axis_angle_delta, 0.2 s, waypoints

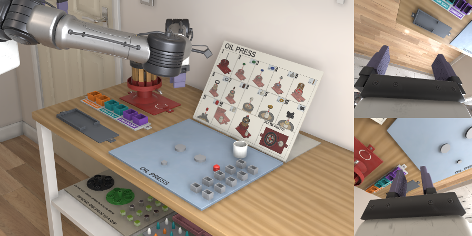R 445 -474 191, 0 0 -100, -72 -70 0, 33. L 378 -30 387, 0 0 -100, -12 -99 0, 94. Base. Camera -989 -1202 837, 80 41 -44, 46 -89 1

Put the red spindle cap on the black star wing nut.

right position: -3.2 -4.0 -2.1; rotation: 0.09 0.06 -0.99 2.5
left position: 0.0 0.0 0.0; rotation: -0.46 -0.08 0.88 0.7
base: 0.0 0.0 0.0
